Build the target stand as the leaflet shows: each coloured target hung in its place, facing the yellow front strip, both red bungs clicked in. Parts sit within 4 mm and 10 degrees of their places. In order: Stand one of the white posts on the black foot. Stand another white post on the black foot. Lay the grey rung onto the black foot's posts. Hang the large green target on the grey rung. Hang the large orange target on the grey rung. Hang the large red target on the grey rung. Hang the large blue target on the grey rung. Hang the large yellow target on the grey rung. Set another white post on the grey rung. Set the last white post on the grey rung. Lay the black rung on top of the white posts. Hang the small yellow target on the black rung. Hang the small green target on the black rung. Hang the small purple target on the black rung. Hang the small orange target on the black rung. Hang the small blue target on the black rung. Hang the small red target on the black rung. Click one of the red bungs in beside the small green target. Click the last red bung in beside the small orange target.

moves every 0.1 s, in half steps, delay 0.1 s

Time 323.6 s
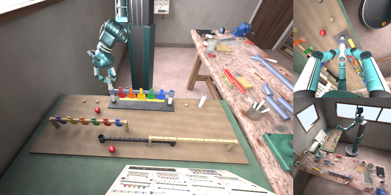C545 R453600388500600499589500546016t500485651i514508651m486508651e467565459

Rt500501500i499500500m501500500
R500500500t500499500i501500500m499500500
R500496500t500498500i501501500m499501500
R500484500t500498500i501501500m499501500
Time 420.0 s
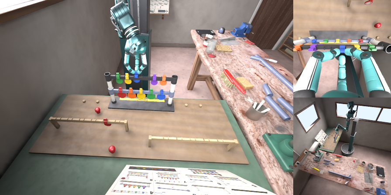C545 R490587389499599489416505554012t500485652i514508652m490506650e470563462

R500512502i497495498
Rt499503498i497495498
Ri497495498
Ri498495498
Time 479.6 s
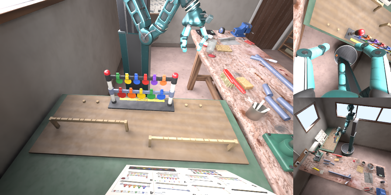C545 R554565407498597475401502513076t500454653i540523652m460523653e506564444

done
